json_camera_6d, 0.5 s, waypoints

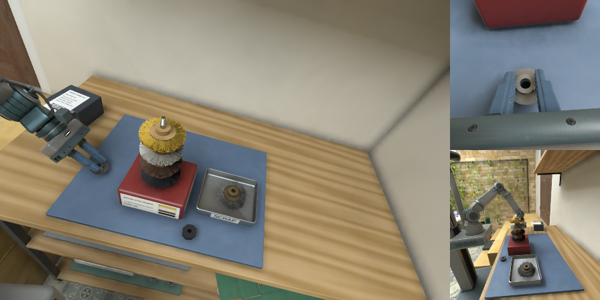R -356 37 654, 57 65 50, -15 68 -72, 23. Camera 605, 22 -68 -70
{"arm": {"position": [-0.356, 0.037, 0.654], "rotation": [0.808, -0.332, -0.486, -0.153, 0.680, -0.717], "gripper": 0.023}}

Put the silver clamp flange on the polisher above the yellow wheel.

{"arm": {"position": [-0.273, -0.042, 0.511], "rotation": [0.808, -0.332, -0.487, -0.153, 0.680, -0.717], "gripper": 0.000}}
